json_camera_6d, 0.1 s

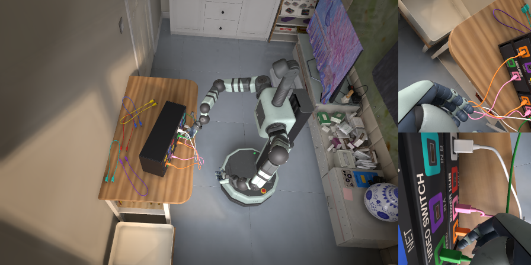R -118 22 1829, -91 40 -11, 12 51 85, 15, tips 13 20 104, 12 58 105, 5 37 59, -8 34 56. L 117 228 1583, -37 -67 64, 44 -74 -51, 24, tips 12 -21 104, 18 -58 106, 3 -57 105, -10 -58 102. Base. Camera 1658, 5 -55 -83
{"right": {"position": [-0.118, 0.022, 1.829], "rotation": [-0.396, -0.762, 0.512, 0.123, 0.509, 0.852], "gripper": 0.015, "thumb": [0.013, 0.020, 0.104], "index": [0.012, 0.058, 0.105], "middle": [0.005, 0.037, 0.059], "ring": [-0.008, 0.034, 0.056]}, "left": {"position": [0.117, 0.228, 1.583], "rotation": [-0.816, -0.094, -0.570, 0.443, -0.735, -0.513], "gripper": 0.024, "thumb": [0.012, -0.021, 0.104], "index": [0.018, -0.058, 0.106], "middle": [0.003, -0.057, 0.105], "ring": [-0.010, -0.058, 0.102]}, "base": [0.000, 0.000, 0.000]}

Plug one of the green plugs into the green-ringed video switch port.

{"right": {"position": [-0.116, 0.022, 1.829], "rotation": [-0.396, -0.762, 0.512, 0.123, 0.509, 0.852], "gripper": 0.014, "thumb": [0.013, 0.021, 0.104], "index": [0.012, 0.058, 0.105], "middle": [0.005, 0.037, 0.061], "ring": [-0.008, 0.034, 0.057]}, "left": {"position": [0.117, 0.228, 1.583], "rotation": [-0.817, -0.095, -0.569, 0.442, -0.737, -0.512], "gripper": 0.024, "thumb": [0.013, -0.021, 0.104], "index": [0.018, -0.058, 0.106], "middle": [0.004, -0.057, 0.105], "ring": [-0.010, -0.058, 0.102]}, "base": [0.000, 0.000, 0.000]}
